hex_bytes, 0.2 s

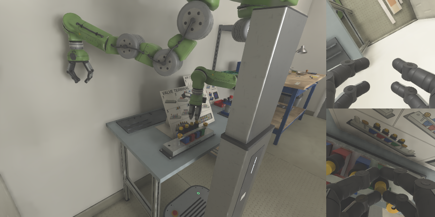R 203 421 851, 1 100 0, 43 0 90, 0, tips 19 -8 145, 18 6 146, -18 10 145, -18 -7 145. L -410 210 818, 0 100 1, -99 0 -16, 30, tips 19 23 147, 18 -23 147, -18 -23 146, -18 23 147. Base. Camera 551, 2 40 92, 100 -4 0

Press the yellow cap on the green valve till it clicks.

7FF7FC7E5800800800CA980075F80C8008BA80D80087881780077280A800800800800800800C4C800800800800800800800800800800800800800800800
